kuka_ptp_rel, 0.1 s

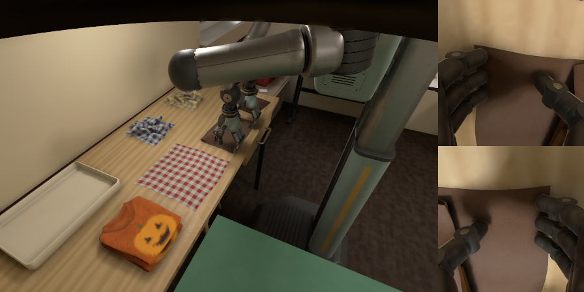R joints 82 24 -115 113 -67 -18 0, 382 -90 798, 1 0 -100, -100 3 -1, 48, tips 0 -34 145, 23 33 146, 0 32 146, -23 32 146. L joints 80 27 -112 113 -68 -19 -8, 390 104 799, 1 0 -100, 100 -4 1, 48, tips 0 34 145, 23 -32 146, 0 -32 146, -23 -32 146. Torso joints 765. Base. Camera 92 842 1446, 32 -70 -64, -91 -42 1

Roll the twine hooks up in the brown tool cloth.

R: PTP_REL {A1 0.01, A2 0.01, A3 0.02, A4 -0.19, A5 0.04, A6 0.10, A7 -0.19}
R: GRIP(41.4)
R: SET_thumb({thumb_x 0.0, thumb_y -2.2, thumb_z 0.9})
L: PTP_REL {A1 0.03, A2 -0.02, A3 0.04, A4 -0.16, A5 0.01, A6 0.11, A7 -0.13}
L: GRIP(33.9)
L: SET_thumb({thumb_x 0.0, thumb_y -4.8, thumb_z -2.1})
L: SET_index({index_x 0.0, index_y 3.3, index_z -0.8})
L: SET_middle({middle_x 0.0, middle_y 3.3, middle_z -0.8})
L: SET_ring({ring_x 0.0, ring_y 3.3, ring_z -0.9})
